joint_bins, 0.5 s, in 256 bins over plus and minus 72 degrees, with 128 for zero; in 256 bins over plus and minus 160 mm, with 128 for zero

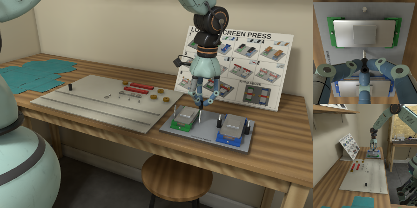R joints 35 41 89 7 44 -10, 446 -324 91, 1 0 -100, 87 -49 1, 9, tips 0 -13 146, 11 6 147, -11 6 146. Torso joints 289. Base. Camera -289 -496 424, 83 37 -42, 42 -91 3

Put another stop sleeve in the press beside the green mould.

128 135 128 129 121 127 0 128 128 128 128 128 128 128 128 128 128 128 128 128
